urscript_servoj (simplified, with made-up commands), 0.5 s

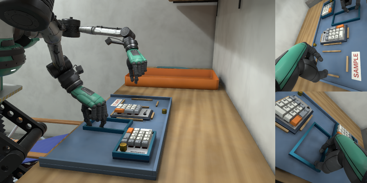R joints 111 29 -128 131 -135 80 -51, 388 -75 28, 0 0 -100, 97 -26 0, 15, tips 15 26 125, 15 68 126, 7 44 74, -10 40 66, -21 40 59. L joints 94 62 -92 93 114 -57 -47, 529 216 115, 1 0 -100, -34 94 0, 15, tips 15 -26 125, 15 -68 125, 7 -44 74, -10 -40 66, -22 -39 60. Torso joints 235. Base. Camera 498 -825 347, 4 96 -27, 100 -5 -1
right: servoj([1.9411, 0.4975, -2.2257, 2.2913, -2.3547, 1.3968, -0.8907])
right: rq_move(216)
right: set_thumb([0.015, 0.026, 0.125])
right: set_index([0.015, 0.068, 0.126])
right: set_middle([0.007, 0.044, 0.074])
right: set_ring([-0.010, 0.040, 0.066])
right: set_little([-0.021, 0.040, 0.059])
left: servoj([1.6338, 1.0820, -1.5979, 1.6312, 1.9853, -0.9928, -0.8256])
left: rq_move(215)
left: set_thumb([0.015, -0.026, 0.125])
left: set_index([0.015, -0.068, 0.125])
left: set_middle([0.007, -0.044, 0.074])
left: set_ring([-0.010, -0.040, 0.066])
left: set_little([-0.022, -0.039, 0.060])
set_torso([0.235])
set_base([0.000, 0.000, 0.0000])

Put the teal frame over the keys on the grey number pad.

right: servoj([1.9700, 0.5161, -2.2058, 2.2990, -2.3180, 1.3934, -0.9214])
right: rq_move(213)
right: set_thumb([0.015, 0.025, 0.125])
right: set_index([0.015, 0.068, 0.125])
right: set_middle([0.007, 0.044, 0.073])
left: servoj([1.6302, 1.0810, -1.5995, 1.6296, 1.9853, -0.9898, -0.8280])
left: set_thumb([0.015, -0.026, 0.124])
left: set_little([-0.021, -0.039, 0.059])
set_torso([0.237])
